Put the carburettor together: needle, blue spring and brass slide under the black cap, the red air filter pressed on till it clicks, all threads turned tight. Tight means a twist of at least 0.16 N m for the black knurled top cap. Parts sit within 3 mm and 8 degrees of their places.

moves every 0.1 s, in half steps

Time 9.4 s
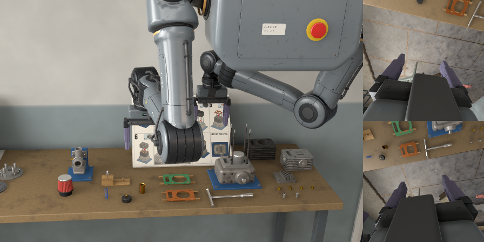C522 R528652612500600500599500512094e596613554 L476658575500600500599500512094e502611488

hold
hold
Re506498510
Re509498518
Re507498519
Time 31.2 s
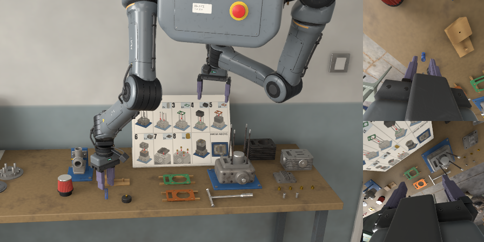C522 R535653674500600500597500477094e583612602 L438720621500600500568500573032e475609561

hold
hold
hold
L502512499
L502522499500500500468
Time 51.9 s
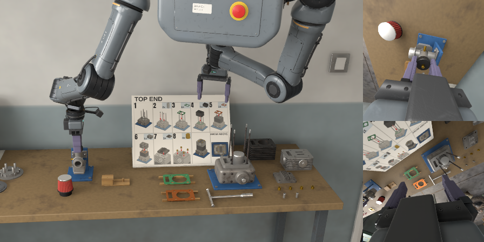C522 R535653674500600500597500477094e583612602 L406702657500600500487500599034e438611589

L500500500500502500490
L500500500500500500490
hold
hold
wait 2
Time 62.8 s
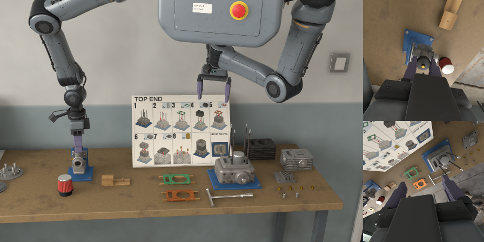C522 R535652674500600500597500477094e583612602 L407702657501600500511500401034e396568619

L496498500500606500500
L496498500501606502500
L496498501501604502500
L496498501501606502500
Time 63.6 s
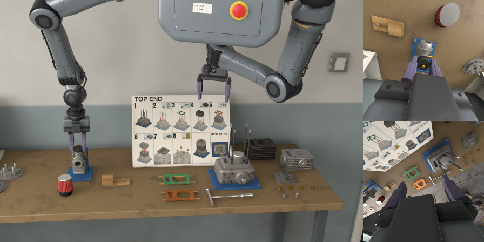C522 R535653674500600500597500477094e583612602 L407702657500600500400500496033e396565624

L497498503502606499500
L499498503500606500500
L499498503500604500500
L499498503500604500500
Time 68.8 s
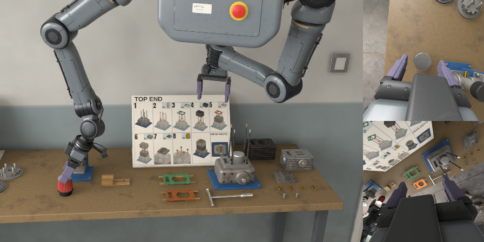C522 R535653674500600500597500477094e583612602 L399715628450587497494500600080e405581624

L502558499
L502556499
L502550499500500500460
L500532500500500500460
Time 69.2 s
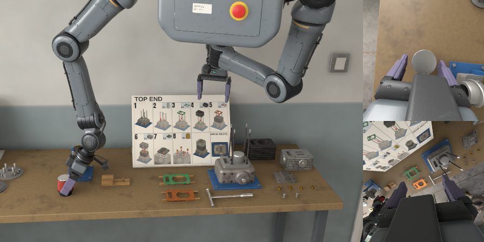C522 R535653674500600500597500477094e583612602 L400727628450587497494500600080e414591623

L500516500500500500460
hold
hold
L500500500500500500460
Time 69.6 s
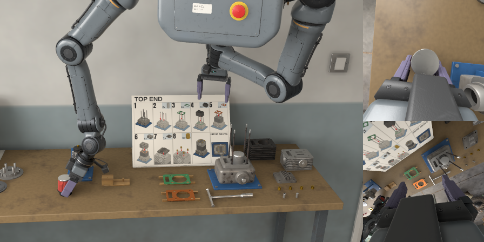C522 R535653674500600500597500477094e583612602 L400730628450587497494500600057e416593623

L500500500500500500490
L500500500500500500490
L500500500500500500490
L500500500500500500490
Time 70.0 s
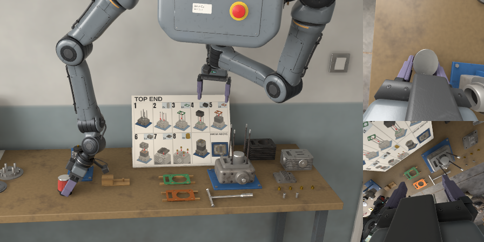C522 R535653674500600500597500477094e583612602 L400730628450587497494500600050e416593623

L500500500500500500490
L500500500500500500490
hold
hold
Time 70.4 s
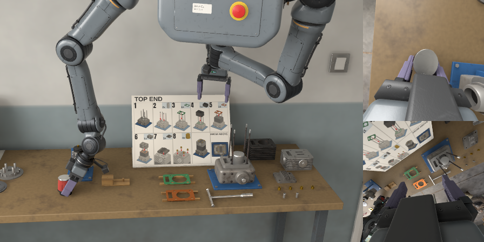C522 R535653674500600500597500477094e583612602 L400730628450587497494500600050e416593623

L501498502507494497500
L501494502513488490500
L501488502523482482500
L506484504534474476500
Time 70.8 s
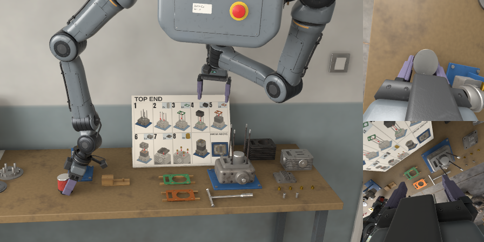C522 R535652674500600500597500477094e583612602 L400728628457590502485490598050e412590621

L510482505539470474500
L516482507540468471500
L517482506540468470500
L516482507540466471500
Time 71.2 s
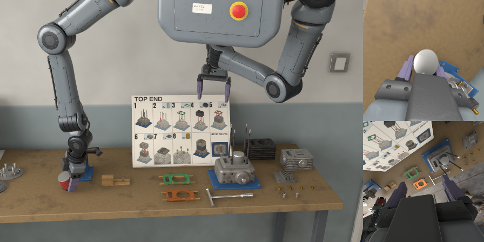C522 R535652674500600500597500477094e583612602 L403724630475594524454467582050e404583615

L514480508542466471500
L516478509542468471500
L514478509540468471500
L513478512541468473500
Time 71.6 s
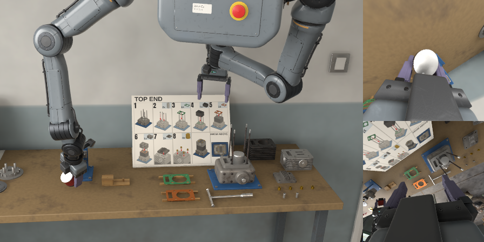C522 R535653674500600500597500477094e583612602 L406719632485587547428458555050e403584608

L512478515543468473500
L512478515542466471500
L508478516540466471500
L505480519541468473500
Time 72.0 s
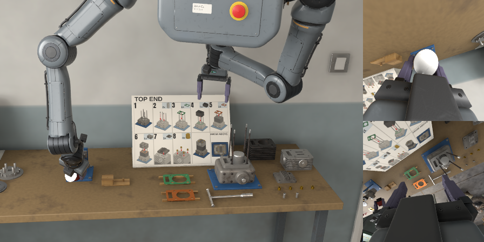C522 R535652674500600500597500477094e583612602 L408714636488571569409464521050e408590598

L504482520541468473500
L502486521537470475500
L499490520531474479500
L499492515526480484490
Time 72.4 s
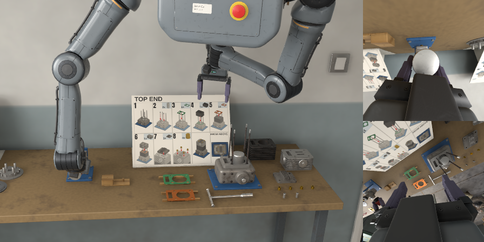C522 R535653674500600500597500477094e583612602 L409712640483555582403477495053e420600590

L498496507515488490490
L499498503507494495490
L497498503502498499490
L501500502501500502490
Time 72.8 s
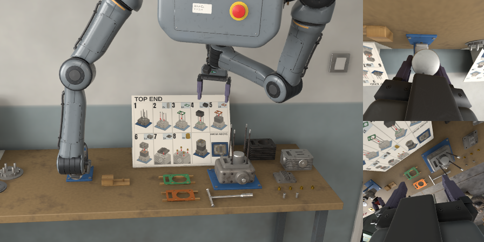C522 R535652674500600500597500477094e583612602 L408711641481550585402483488056e425604588

hold
hold
hold
L501500502
L500502506499498498500
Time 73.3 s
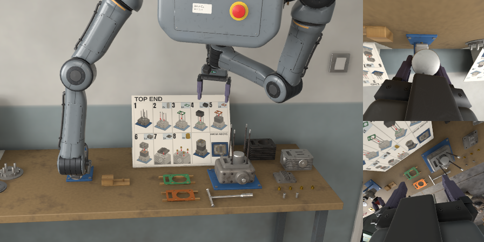C522 R535653674500600500597500477094e583612602 L409711641481549585402482488057e426604588

L500502511
L498500511
L498500511
L499500513
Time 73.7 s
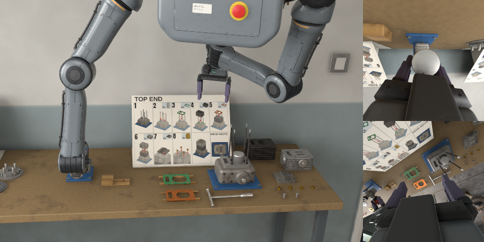C522 R535653674500600500597500477094e583612602 L408711644480550585402483487057e425604589

L498500516
L498500518
L496500523
L497500525
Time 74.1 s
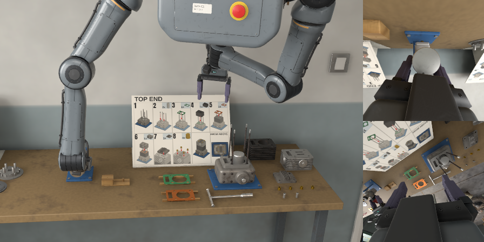C522 R535653673500600500597500477094e583612602 L408711647480550584402483487057e424603591

L497500525
L497500531
L495500536
L494500541
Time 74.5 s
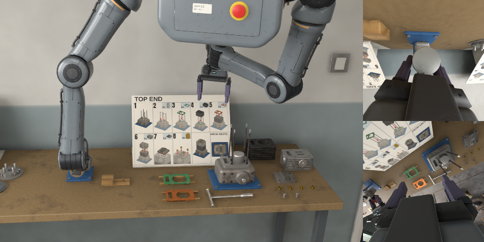C522 R535653672500600500597500477094e583612602 L408711647480551584402483488057e423603592

hold
hold
L496500529
L496500519
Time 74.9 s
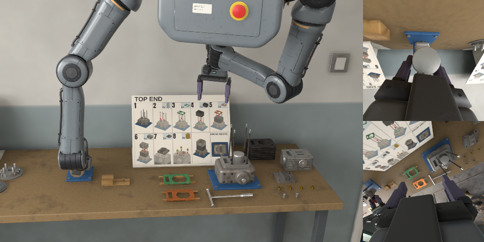C522 R535653673500600500597500477094e583612602 L408711647481551584402483488057e422602592

L499500509
L500500500
L500500496
L500500496
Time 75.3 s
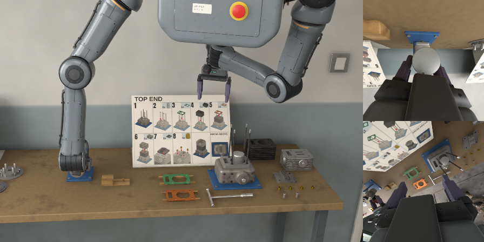C522 R535653674500600500597500477094e583612602 L408711646480550585402483487057e424603591

hold
hold
hold
hold
L502500493
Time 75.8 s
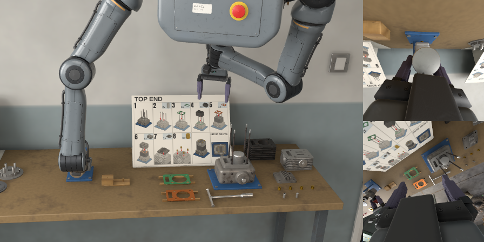C522 R535652674500600500597500477094e583612602 L408711646480550585402483487057e425604590

L502500484
L503500480
L503500480
L502500484
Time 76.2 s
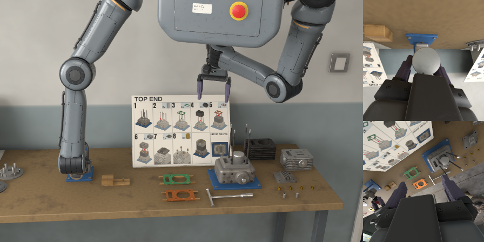C522 R535653674500600500597500477094e583612602 L409711642480550584402483487057e425604588

L501500491
hold
L500500500
hold
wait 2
